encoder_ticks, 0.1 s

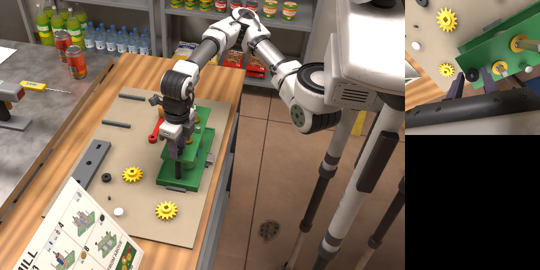R joints 54 101 -82 130 -76 88 92, 589 82 149, 0 0 -100, -25 -97 0, 39. Torso joints 678. Base. Camera 372 836 938, 14 -72 -68, -98 -22 3
2658,3199,1113,3531,1180,3055,3091,39,678,0,0,2048

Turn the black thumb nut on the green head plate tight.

2651,3162,1127,3530,1162,3092,2747,39,679,0,0,2048
